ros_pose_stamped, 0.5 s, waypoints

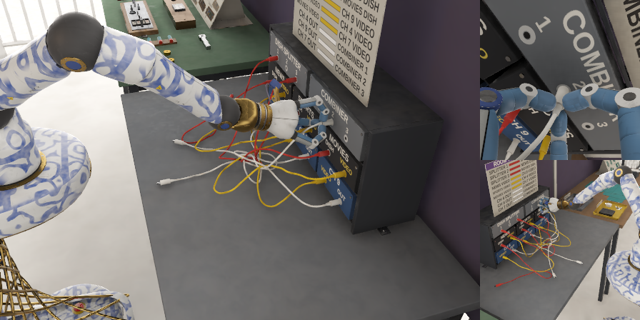R 768 -153 1037, 96 -2 -28, 13 -87 48, 9, tips 0 -13 129, 11 6 130, -11 5 129. Base. Camera 315 -970 1628, 23 76 -60, 96 -30 -1
pose: {position: {x: 0.7678, y: -0.1531, z: 1.0372}, orientation: {x: 0.776, y: 0.201, z: 0.576, w: 0.160}}
gripper: {position: 0.0092}
thumb: {thumb_x: 0.0000, thumb_y: -0.0135, thumb_z: 0.1292}
index: {index_x: 0.0106, index_y: 0.0056, index_z: 0.1297}
middle: {middle_x: -0.0114, middle_y: 0.0048, middle_z: 0.1290}
base: {forward: 0.0000, left: 0.0000, turn_left: 0.000}

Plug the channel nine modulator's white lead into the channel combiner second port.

pose: {position: {x: 0.7649, y: -0.1534, z: 1.0410}, orientation: {x: 0.775, y: 0.201, z: 0.577, w: 0.161}}
gripper: {position: 0.0257}
thumb: {thumb_x: 0.0000, thumb_y: -0.0234, thumb_z: 0.1320}
index: {index_x: 0.0182, index_y: 0.0104, index_z: 0.1317}
middle: {middle_x: -0.0181, middle_y: 0.0095, middle_z: 0.1316}
base: {forward: 0.0002, left: 0.0000, turn_left: 0.000}
